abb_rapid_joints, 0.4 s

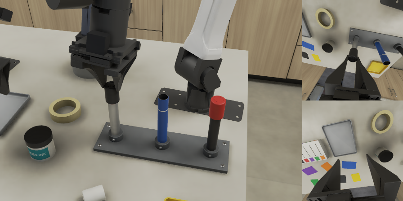R joints 42 12 95 73 90 36, 262 -85 104, 0 1 -100, -10 100 1, 75. L joints 35 -18 114 70 94 37, 225 165 142, 23 -8 -97, -3 100 -9, 25. Camera 676 387 499, -74 -24 -62, -31 95 0
T_ROB_R: MoveAbsJ [41.7,12.3,94.6,72.7,89.8,36.2], vmax, fine, tool0;
T_ROB_R: g_MoveTo 75.0;
T_ROB_L: MoveAbsJ [35.2,-18.1,114.3,69.9,93.8,37.1], vmax, fine, tool0;
T_ROB_L: g_MoveTo 24.9;

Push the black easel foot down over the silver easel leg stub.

T_ROB_L: MoveAbsJ [35.2,-16.2,112.8,71.4,93.9,37.1], vmax, fine, tool0;
T_ROB_L: g_MoveTo 14.7;
